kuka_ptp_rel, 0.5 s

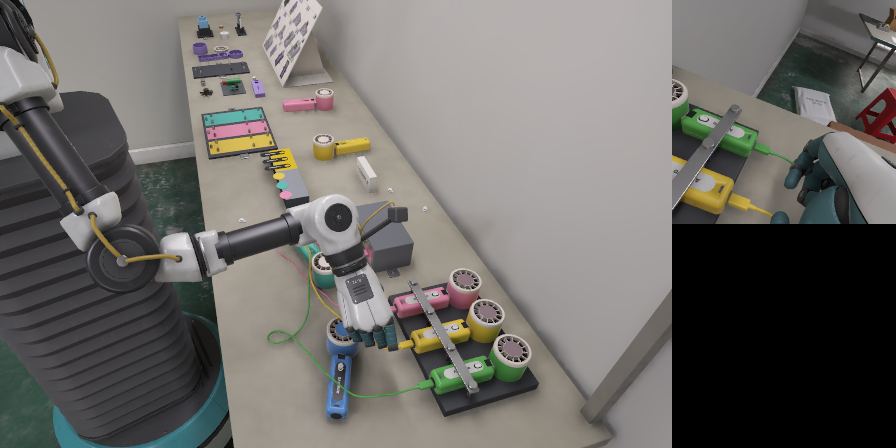R joints 8 37 81 -4 -84 111, 409 -604 80, 29 -10 -95, -32 -95 1, 12, tips 17 28 106, 17 66 108, 6 44 74, -10 40 66, -21 39 60. Torso joints 410. Base. Camera 86 -948 729, 40 64 -66, 85 -52 1

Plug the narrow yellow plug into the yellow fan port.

PTP_REL {A1 4.58, A2 -8.54, A3 10.21, A4 -8.45, A5 -13.71, A6 -5.41}
GRIP(13.5)
